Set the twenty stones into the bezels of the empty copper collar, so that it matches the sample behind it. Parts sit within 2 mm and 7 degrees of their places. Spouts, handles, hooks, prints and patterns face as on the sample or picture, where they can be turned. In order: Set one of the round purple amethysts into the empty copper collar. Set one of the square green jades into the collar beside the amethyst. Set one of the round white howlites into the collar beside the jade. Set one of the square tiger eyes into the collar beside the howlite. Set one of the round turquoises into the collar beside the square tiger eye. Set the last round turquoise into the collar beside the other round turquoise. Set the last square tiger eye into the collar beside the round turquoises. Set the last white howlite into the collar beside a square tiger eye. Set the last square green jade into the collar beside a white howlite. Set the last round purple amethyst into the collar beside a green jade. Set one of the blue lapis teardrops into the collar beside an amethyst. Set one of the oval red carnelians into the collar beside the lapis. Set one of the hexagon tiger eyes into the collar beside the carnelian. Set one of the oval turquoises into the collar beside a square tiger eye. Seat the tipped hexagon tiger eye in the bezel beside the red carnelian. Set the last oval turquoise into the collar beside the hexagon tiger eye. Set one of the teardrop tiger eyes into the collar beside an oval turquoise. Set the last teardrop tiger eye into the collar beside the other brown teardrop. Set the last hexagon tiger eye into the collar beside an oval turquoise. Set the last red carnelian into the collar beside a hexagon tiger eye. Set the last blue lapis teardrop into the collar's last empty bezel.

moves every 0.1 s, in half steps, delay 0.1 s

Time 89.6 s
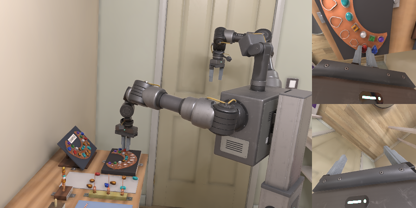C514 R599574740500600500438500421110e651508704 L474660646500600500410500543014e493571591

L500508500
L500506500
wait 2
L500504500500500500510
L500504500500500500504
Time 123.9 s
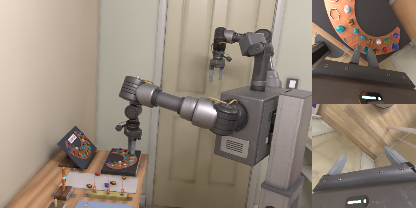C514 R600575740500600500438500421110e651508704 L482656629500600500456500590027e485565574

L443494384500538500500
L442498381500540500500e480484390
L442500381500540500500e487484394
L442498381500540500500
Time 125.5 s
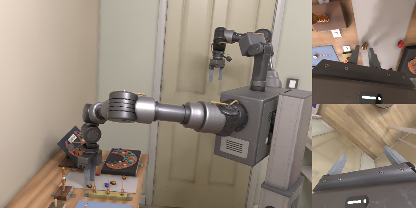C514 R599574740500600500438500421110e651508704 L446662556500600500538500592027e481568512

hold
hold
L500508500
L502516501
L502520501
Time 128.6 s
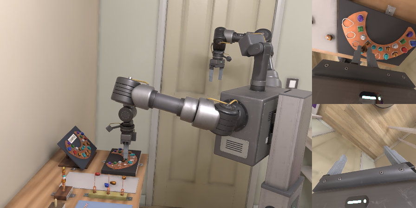C514 R599574740500600500438500421110e651508704 L479655613500600500499500600017e480562557

L533510556501490498500
L520512532500494500500
L509512513
L501512503
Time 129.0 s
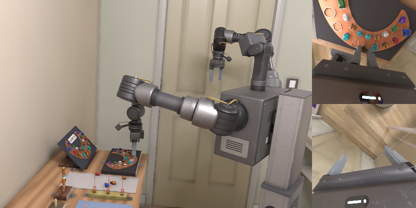C514 R599574740500600500438500421110e651508704 L486657626500600500490500600017e483564570

hold
L498504499
L500502500
hold
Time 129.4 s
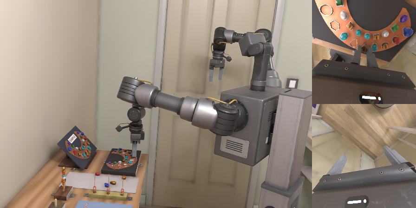C514 R599574740500600500438500421110e651508704 L487658626500600500490500599017e483565570

hold
hold
L500502500500498500500
L500506500
L501510498
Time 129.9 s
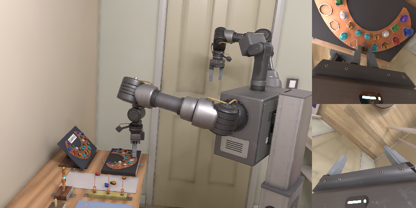C514 R599574740500600500438500421110e651508704 L487659626500600500490500599017e483565570

L501510498
L500508500
L500508500
hold
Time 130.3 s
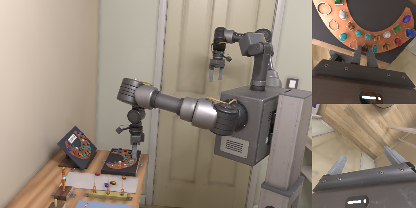C514 R599574740500600500438500421110e651508704 L487661626500600500489500599017e483566571

hold
L500502500501500498510
L500502500501500498504
hold
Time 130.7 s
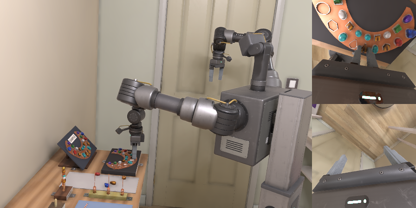C514 R599574740500600500438500421110e651508704 L487661626500600500489500599017e483567571

L500498500
L500492500
L500482500
L500474496500500500504
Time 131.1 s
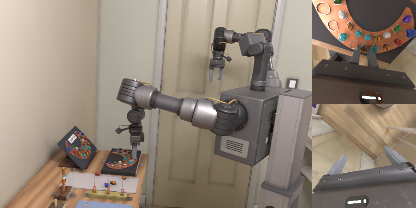C514 R599574740500600500438500421110e651508704 L487661626500600500489500599021e483567570

L492474474500502500500
L485482448500506500500
L477490420500510500500
L471492399500512500500e481484402
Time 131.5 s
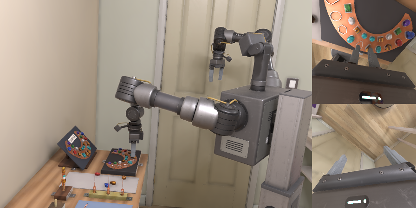C514 R599575740500600500438500421110e651508704 L485656620500600500492500600025e482564565

L468496391500514500500
L469498390500514500500
L469500390500514500500
L469500390500512500500
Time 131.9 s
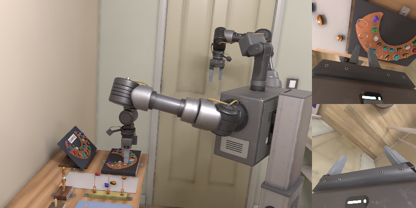C514 R599574740500600500438500421110e651508703 L479655598500600501501499600025e478562545

L468504391500512500500
L470510392498514499500e510506405
L474516403498512499500e512508415
L477522420500510500500e512514433
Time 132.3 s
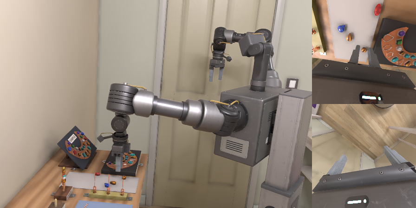C514 R599574740500600500438500421110e651508704 L472657577500600500510500599025e479563523

L484526446499506502500
L490528466499504502500
L495518487
hold
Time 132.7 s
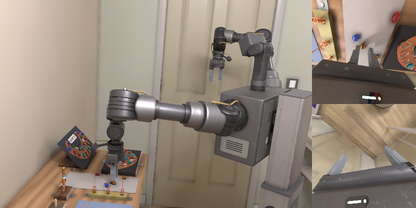C514 R599574740500600500438500421110e651508704 L469662566500600500514500599025e481566513

L500500500500500500500
hold
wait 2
L500510500500498500500
L502518501500496500500
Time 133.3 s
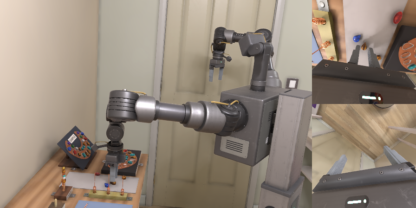C514 R599574740500600500438500421110e651508704 L469662566500600500514500599025e481567512

L502520501
L500514500500498500500
L500510500
hold
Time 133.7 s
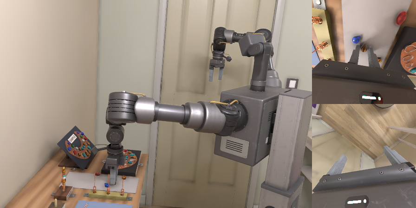C514 R599574740500600500438500421110e651508704 L469666566500600500512500599025e480569513

hold
hold
L500500500500500500475
hold
hold
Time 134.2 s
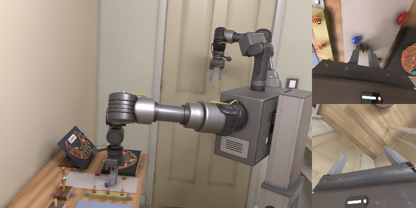C514 R599574740500600500438500421110e651508704 L469666566500600500512500599025e480569513

hold
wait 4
L500482500
L502464505
L509452527
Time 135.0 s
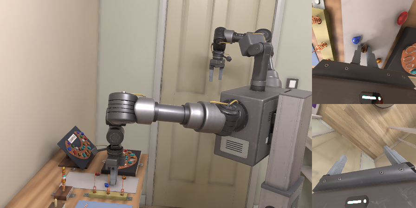C514 R599574740500600500438500421110e651508704 L469665566500600500512500599017e480569513

L519452553500502500500
L528460585500504500500e489468577
L534472605498504499500e487472600
L537486618500504500500e490478613
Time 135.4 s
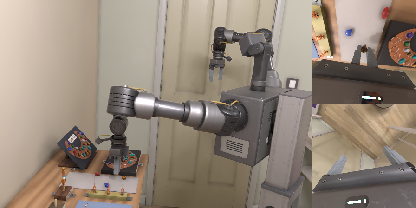C514 R599574740500600500438500421110e651508704 L472657575500600501513499599017e480563520

L537494616500506500500e495490615
L536500613
L537502611500504500500
L534506601501504498500
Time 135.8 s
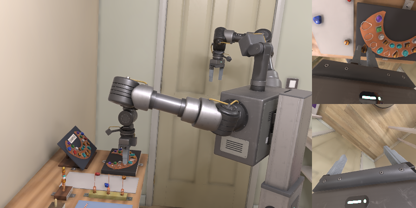C514 R599574740500600500438500421110e651508704 L480655599500600500517500599017e478560543

L529508587
L519510558502502501500
L512512535
L504512515
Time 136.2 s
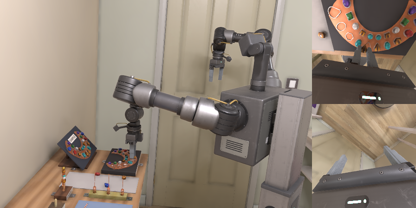C514 R599575740500600500438500421110e651508704 L486656616500600500519500598017e481562560

L500512504
L500510500
hold
hold
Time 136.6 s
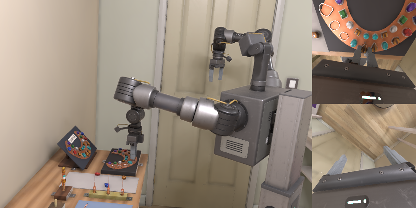C514 R599574740500600500438500421110e651508704 L486659618500600500519500598017e481564562

hold
L501502498500498500500
L501506498500494500500
L501510498
L500510500
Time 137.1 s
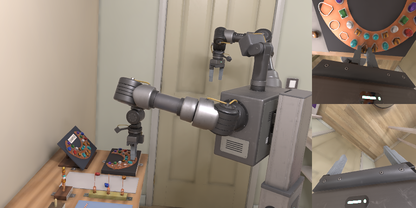C514 R599574740500600500438500421110e651508704 L486659618500600500517500598017e481565562

L500510500
L500510500
hold
hold
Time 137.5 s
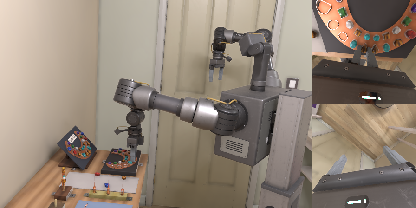C514 R599574740500600500438500421110e651508704 L486661618500600500516500599017e481566563

hold
L500502500500500500510
L500502500500500500504
hold
L500498500
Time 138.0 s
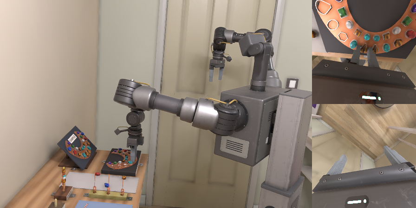C514 R599574740500600500438500421110e651508704 L486661618500600500516500599021e481566563

L500488500
L500476500e504476500
L498474486500492500506e501474485
L494476462500480500500e494482462
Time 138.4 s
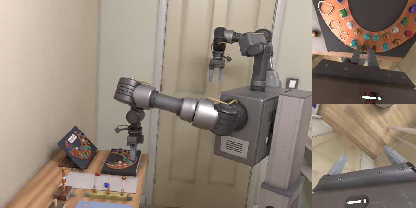C514 R599574740500600500438500421110e651508704 L486659618500600500516500599021e481564563

L487484431498466499500
L482490409500452500500
L480498395500444500500
L481504391500444500500
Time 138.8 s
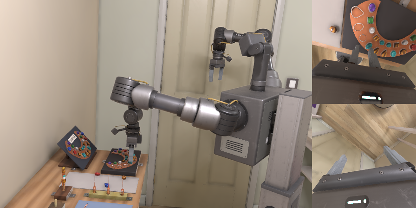C514 R599574740500600500438500421110e651508704 L484656604500600500490500599027e479562551

L482510398501446498500
L484518413500452500500
L488526432498464499500
L491528454498476499500
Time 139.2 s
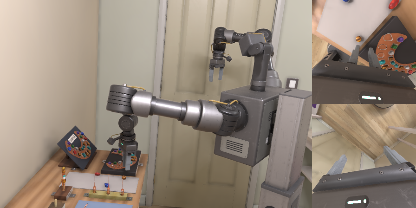C514 R599574740500600500438500421110e651508704 L480658585500600501456499590027e478565530

L495522478500488500500
L497514492
L501506498
Le501492507
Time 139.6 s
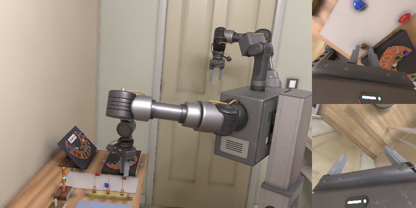C514 R599574740500600500438500421110e651508704 L479662580500600500449500586027e478569524

hold
hold
hold
L500508500
